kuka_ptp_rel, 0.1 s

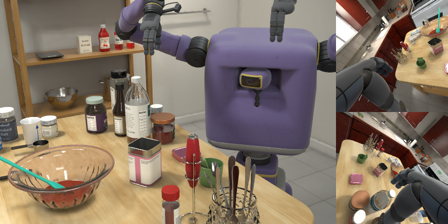R joints 161 74 -108 121 100 -93 47, 393 -340 318, 0 0 -100, 100 0 0, 83, tips 17 -11 104, 26 92 107, 7 92 107. L joints 139 21 -83 90 94 -98 70, 470 61 384, 0 0 -100, -100 0 0, 83, tips 17 11 104, 26 -92 107, 7 -92 107. Torso joints 300. Camera 1648 88 552, -90 -28 -33, -29 96 -2

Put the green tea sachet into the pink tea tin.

R: PTP_REL {A1 -1.28, A2 -1.50, A3 -0.41, A4 -0.13, A5 -1.08, A6 1.34, A7 2.60}
R: GRIP(78.5)
R: SET_thumb({thumb_x 0.0, thumb_y 6.0, thumb_z 1.0})
R: SET_index({index_x 0.0, index_y -7.0, index_z 0.0})
R: SET_middle({middle_x 0.0, middle_y -7.0, middle_z 0.0})
